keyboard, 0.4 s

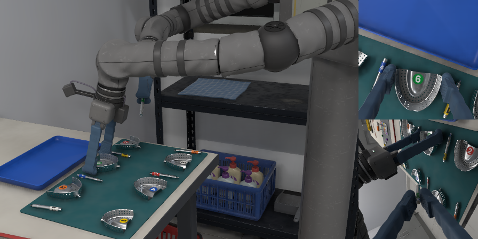R -101 346 1075, -6 50 -86, 3 86 50, 6. L -207 461 959, -26 96 7, 25 0 97, 73. Camera 1323, -1 36 93, 100 3 0

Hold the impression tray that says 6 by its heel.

R> x6 L> d6 r26 s1 i2 q5 l1 x10
